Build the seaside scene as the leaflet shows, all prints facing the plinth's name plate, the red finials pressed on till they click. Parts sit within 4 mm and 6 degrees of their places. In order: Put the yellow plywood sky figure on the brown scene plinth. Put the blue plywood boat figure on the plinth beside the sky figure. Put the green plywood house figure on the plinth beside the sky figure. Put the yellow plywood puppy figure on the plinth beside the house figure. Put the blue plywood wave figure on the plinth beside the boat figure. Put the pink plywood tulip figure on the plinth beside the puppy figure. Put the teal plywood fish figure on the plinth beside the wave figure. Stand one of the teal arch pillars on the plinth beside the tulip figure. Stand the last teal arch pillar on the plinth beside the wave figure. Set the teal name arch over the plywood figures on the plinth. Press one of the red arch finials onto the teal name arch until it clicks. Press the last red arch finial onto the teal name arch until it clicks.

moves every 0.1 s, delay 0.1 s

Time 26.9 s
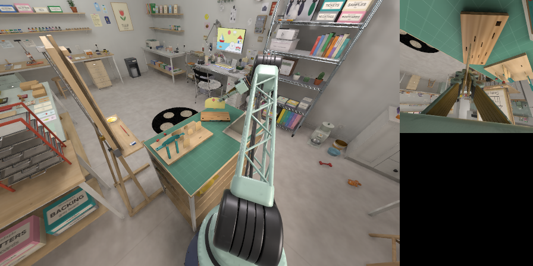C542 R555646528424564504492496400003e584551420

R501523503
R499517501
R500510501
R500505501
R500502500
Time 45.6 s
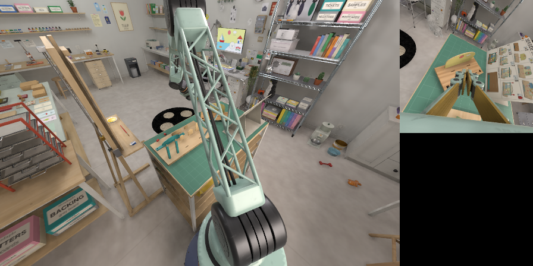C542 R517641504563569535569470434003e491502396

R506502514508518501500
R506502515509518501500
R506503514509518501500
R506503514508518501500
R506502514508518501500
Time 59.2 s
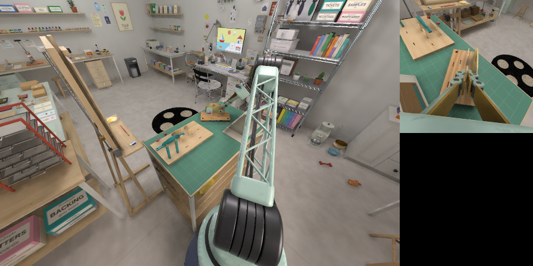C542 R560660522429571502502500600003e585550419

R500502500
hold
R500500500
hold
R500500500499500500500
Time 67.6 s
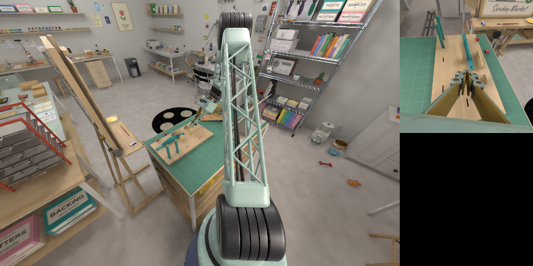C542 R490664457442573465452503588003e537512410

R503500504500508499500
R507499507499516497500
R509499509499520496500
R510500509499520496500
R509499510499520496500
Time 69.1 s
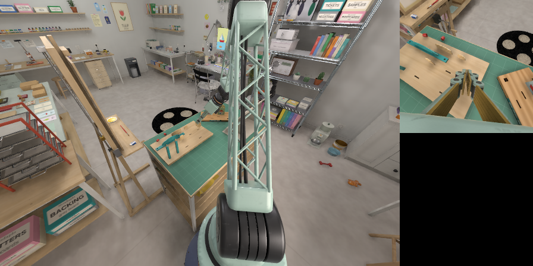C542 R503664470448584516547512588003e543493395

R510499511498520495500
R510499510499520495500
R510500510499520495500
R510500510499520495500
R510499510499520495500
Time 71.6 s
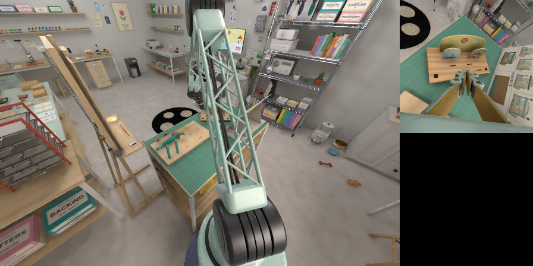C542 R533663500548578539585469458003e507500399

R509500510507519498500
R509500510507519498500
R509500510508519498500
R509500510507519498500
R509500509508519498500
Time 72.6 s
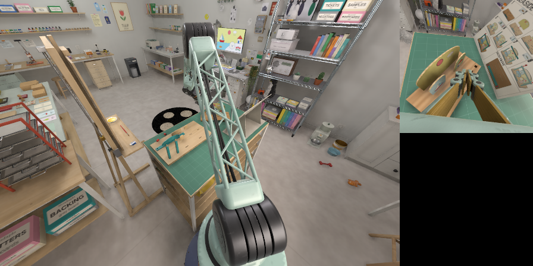C542 R543662509569571515536485408003e503521412

R509500508508519500500
R509500508508519500500
R508502508507517500500
R507503507506515500500
R506508506505511500500
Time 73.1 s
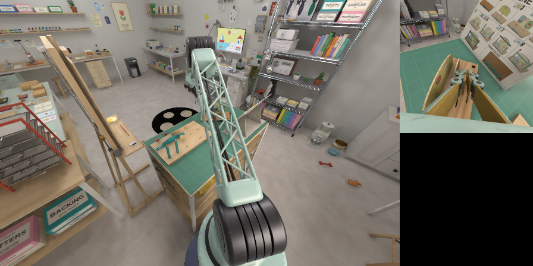C542 R547663513571571501505497400003e505533419

R504512504503508499500
R503512502
R501509501
R500505500
R500503500
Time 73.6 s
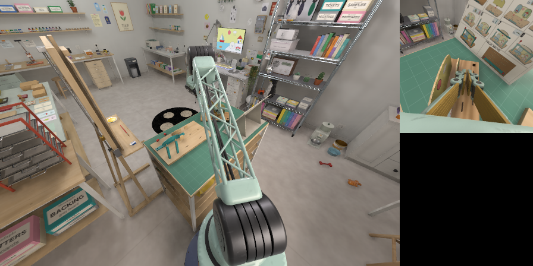C542 R548668514571570498498500400003e506539422

hold
hold
hold
hold
R500502500500501501500
R500504499
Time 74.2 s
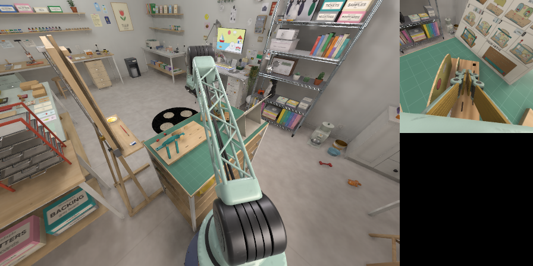C542 R548668514571570498498500400003e506539421

R501504499
R500503500
R500502500
R500502500
R500502500
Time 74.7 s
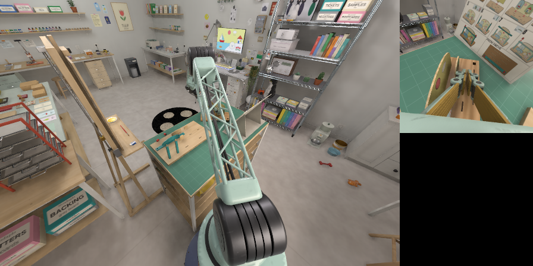C542 R548670514571571498497500400003e506540422

R500502500
R500503500
R500503500
R500504500
R500504500
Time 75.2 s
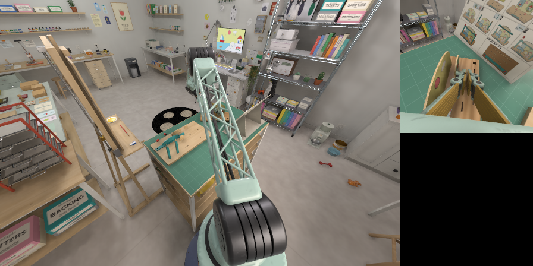C542 R548671514571571498497500400003e506541422

R500503500
hold
hold
R500501500500500500510
R500501500500500500503
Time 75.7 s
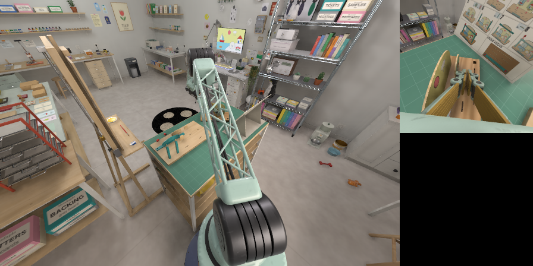C542 R548672514571570498497500400003e506542423

hold
R500500500
R500499500
R499498500
R495493500
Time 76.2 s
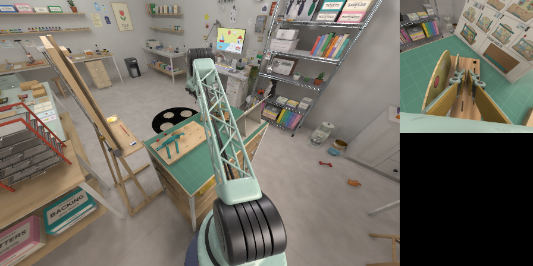C542 R548672514571570498497500400008e506542422

R490485500
R481479497500499500500
R471477491500497500500
R461483481500494499500
R456492473500491499500
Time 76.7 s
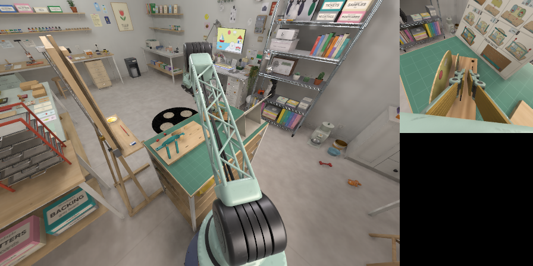C542 R536663510571570502502500400008e499532417

R454499468500489499500
R454501466499489499500
R453501466499490499503
R453502466499490499500
R453501466499490499504
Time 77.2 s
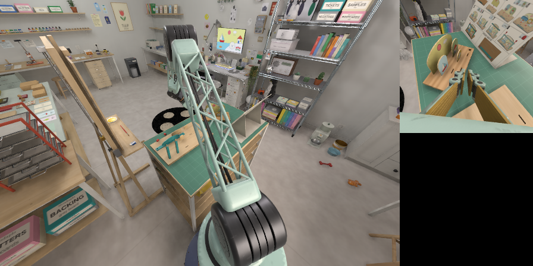C542 R513663493571568517523501403011e482518404

R454501466499490500500
R454501466499490500500
R454501466499490500500
R453501467499490499500
R453501467499490499500
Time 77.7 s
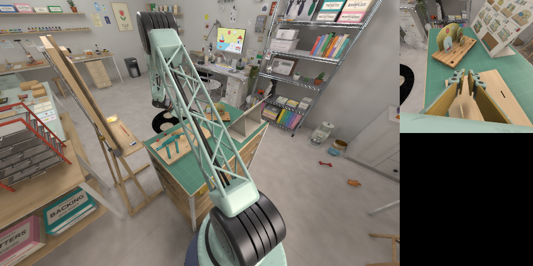C542 R489663475568566532542501409012e465510390

R453502466499490500503
R454501466499489500500
R454501467499489499500
R454502467499489499500
R455502468499490500500
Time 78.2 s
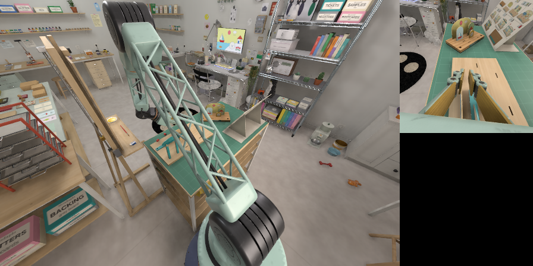C542 R467664460562565545558501419015e452506379

R459501470500491500500
R468504478499493500500
R480509487499495500500
R492510496499497500500
R499509501
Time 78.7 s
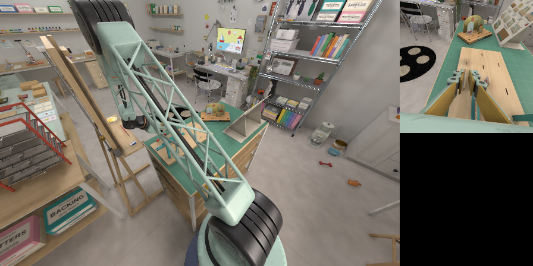C542 R451666448556564553569500428015e440506367

R502506502
R502503502
R501501501
hold
hold
R505508504
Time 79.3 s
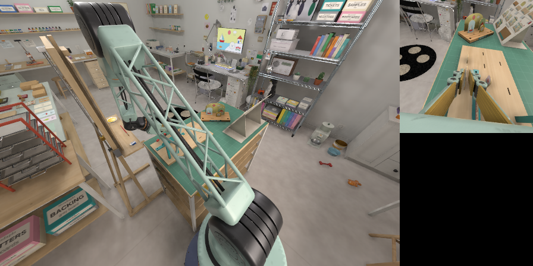C542 R451669449555564553569500428015e439507368

R510517509
R511520511
R508514508
R504507503500499501500
hold
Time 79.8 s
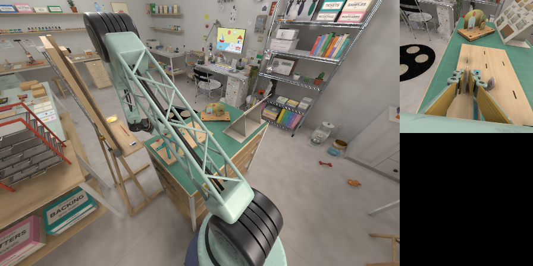C542 R455675452556564553569499428015e440512373

hold
R500500500500500500485
R500500500
hold
hold
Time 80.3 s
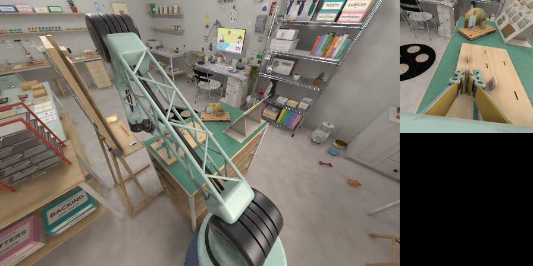C542 R455676452555564553570500428003e440513374

hold
hold
R500487500
R500473500
R502457501499499501500
R505453504497497501500
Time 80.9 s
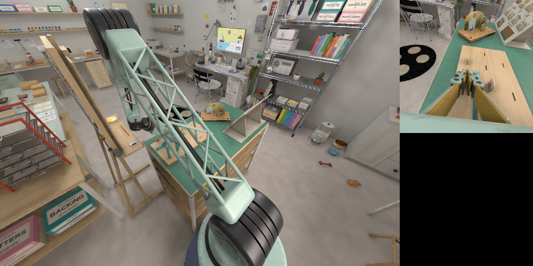C542 R455668452554564554570500429003e444505370

R512464509493492501500
R516481513490487502500
R519495516489484502500
R519500515489483502500
R519501515490483502500
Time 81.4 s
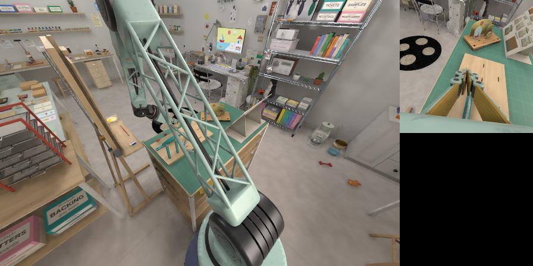C542 R461656457544572553581493442003e458491368

R519502515490482503500
R519501515490482503500
R519500515491482503500
R519501516492481503500
R520501516493481504500
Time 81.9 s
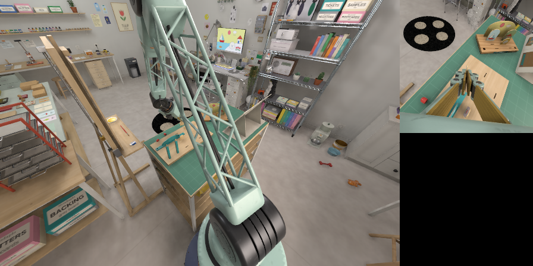C542 R472657466524583551596488475003e481483373

R521501516493481504500
R521501517494482505500
R523500519495487509500
R525500521496493514500
R524501520496498516500
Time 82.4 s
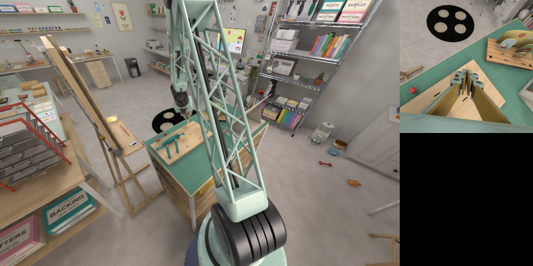C542 R481657473505589546600494502003e497481378

R523500518497500516500
R522499521497500516500
R524499523498498516500
R524500521500492513500
R522498522503485509500
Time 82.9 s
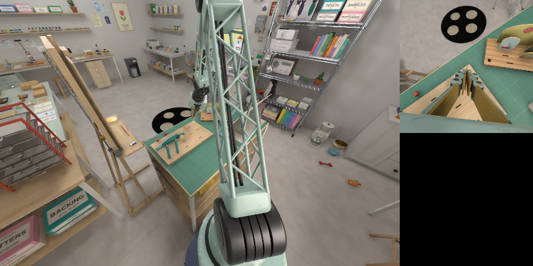C542 R494659483480589540598520505003e519483386

R520500517504481506500
R519501516505481505500
R518502515506481504500
R517501515507481504500
R517501515507481504500
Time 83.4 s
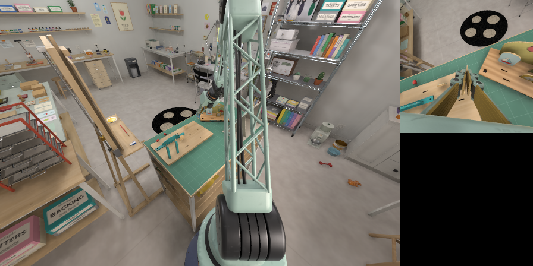C542 R505658492458583535588528539003e540492395

R517501515508482504500
R517501513508482504500
R516501513508482504500
R516501513509482503500
R516502513509482503500
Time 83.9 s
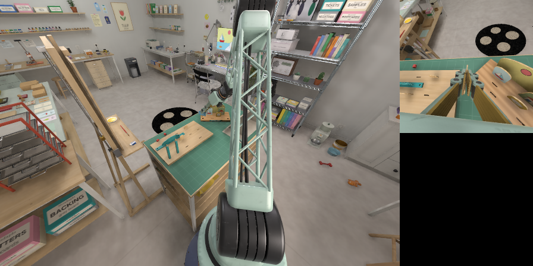C542 R512659499444577529570526567003e551501401

R515502513509483503500
R515501513509483503500
R515501512510483503500
R515501512511483503500
R515501512511483503500
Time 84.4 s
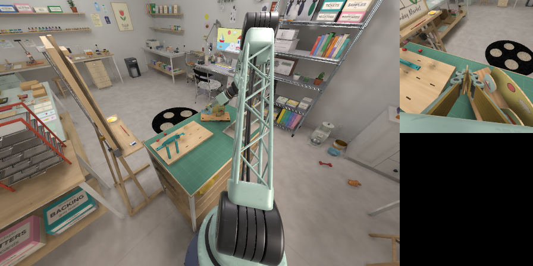C542 R521659505432571520541514590003e563516409

R514502512510483502500
R514501512510484502500
R514503512510484502500
R513509510510486502500
R510517509508488502500
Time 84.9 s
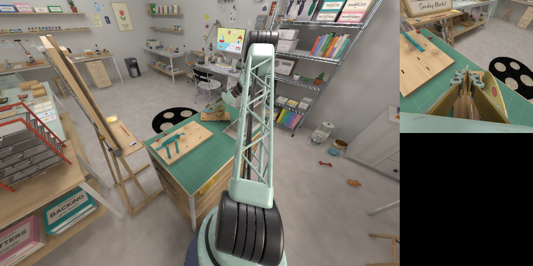C542 R529660512426566509511498599003e570530416

R505522505505494502500
R502522502
R500517500
R500511500
R500505500
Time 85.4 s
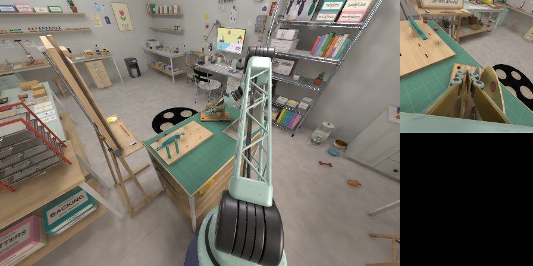C542 R531669513423564507503492600003e573540419

R500502500
hold
hold
hold
hold
R500501500500499500500
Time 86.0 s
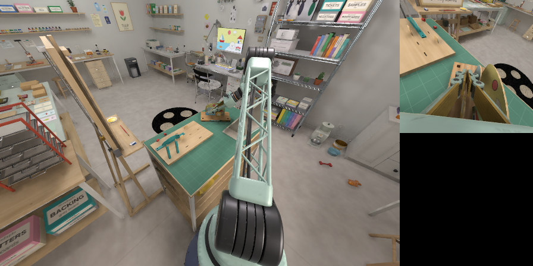C542 R531670513424564507503492600003e572540420

R501503500
R501504500500499500500
R500503500
R500503500
R500503500
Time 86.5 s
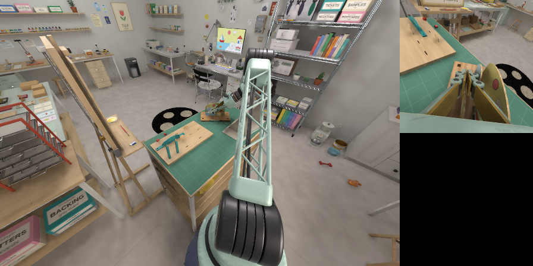C542 R531671513424564506502492600003e573541420

R500503500
R500503500
hold
R500503500
R501503500
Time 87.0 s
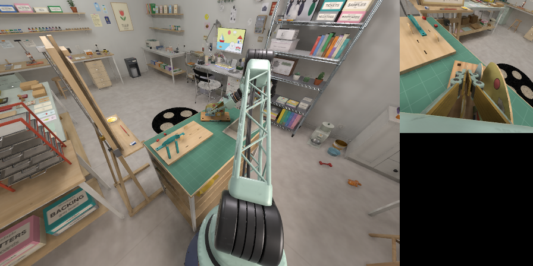C542 R531673513424564506502492600003e573542420

R500505501
hold
hold
hold
R500502500500500500510
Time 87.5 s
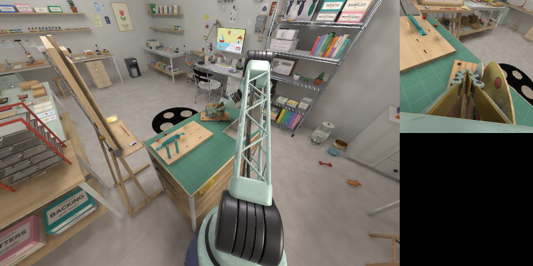C542 R531674513424564506502492600003e573543421

R500501500500500500503
hold
R500500500
hold
R501499500
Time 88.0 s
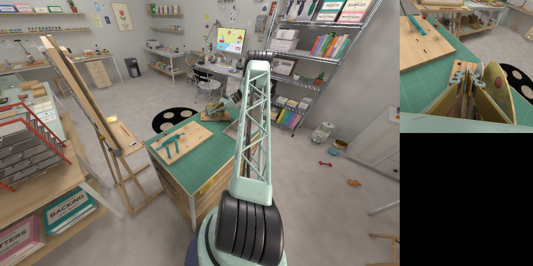C542 R531674513424564506502493600008e573543421

R503496500
R508489500
R512481498
R511470494500498499500
R505464487500496499503
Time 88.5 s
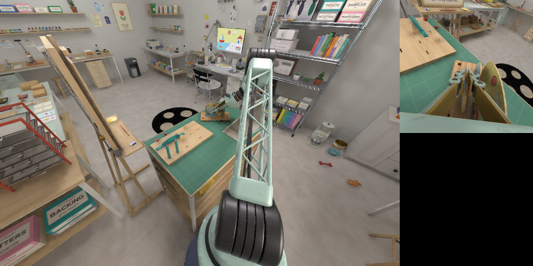C542 R535667512424564506502492600008e575538418

R487474474499492499500
R471491463498488499504
R460502458498485499500
R460502457498485498500
R461502456498485498500
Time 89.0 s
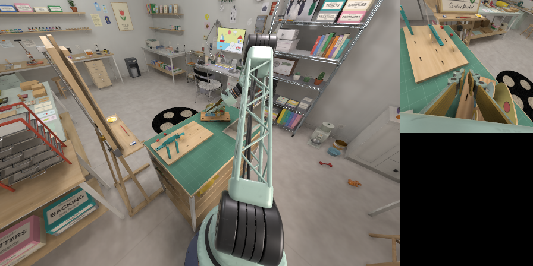C542 R522661495425566493484493598013e566526415

R460503457497485498504
R460502456497485498500
R461502457497485498500
R461502457498484498500
R461503457498485498505
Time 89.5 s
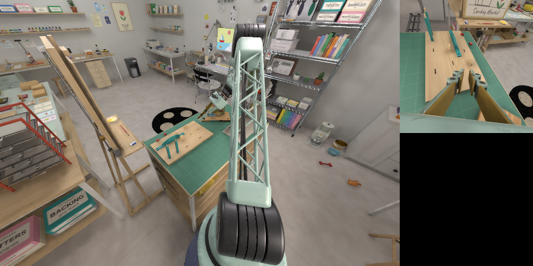C542 R502662473432568474461495592017e550519413

R460502456498485498500
R461501457498485498500
R460502457498485498500
R461503457498485498504
R464503460498487498500
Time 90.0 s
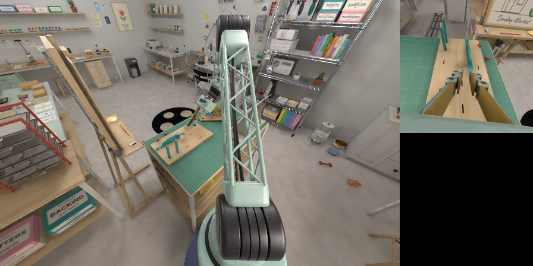C542 R482663451442570458440498580026e532513411

R469503466499488498500
R477506475499492499500
R484510483499495500500
R491510490
R495507495
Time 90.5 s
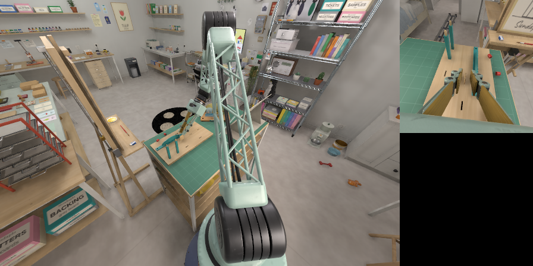C542 R472666439449571451430500572026e521512409

R498504498
hold
hold
R500500500
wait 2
R496509495
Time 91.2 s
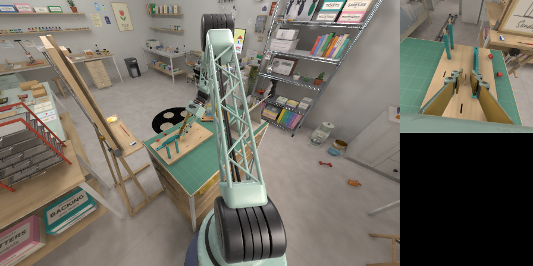C542 R471667438449571451431500572026e521513410

R492517491500500499488
R491520491
R493515493
R496508496
hold
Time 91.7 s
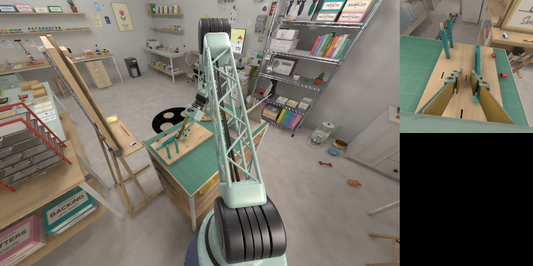C542 R468675435450571450430501572026e518517412

hold
R501500501500500500480
hold
R500500500
hold
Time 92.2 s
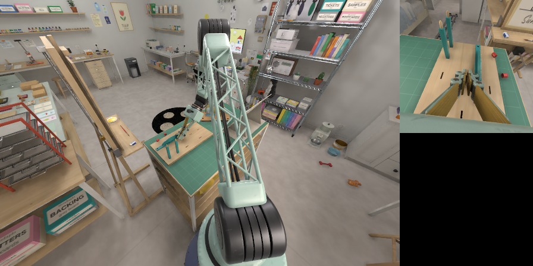C542 R468675435449571451430501572003e518516412

hold
hold
R500488500
R501477501500501500500
R505475504500507498500
R509483507499513497500
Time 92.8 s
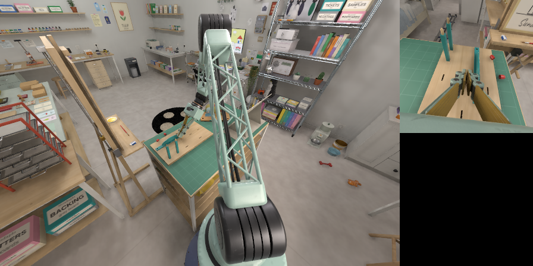C542 R468669435449571452432500573003e518513410

R512492509499518496500
R513497510499518496500
R509500506499512497500
R503500502
hold
